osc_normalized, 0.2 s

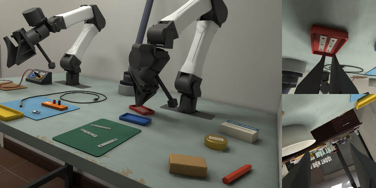R 357 -294 114, 86 2 -51, 13 96 25, 75. L 196 170 29, -23 -57 -79, 93 -37 0, 14. Camera 867 546 239, -85 -47 -22, -50 86 9

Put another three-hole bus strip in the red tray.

[0.000, 0.000, 0.000, 0.000, 0.000, 0.000, -1.00, 0.067, 0.008, 0.210, -0.028, -0.072, 0.061, -0.28]
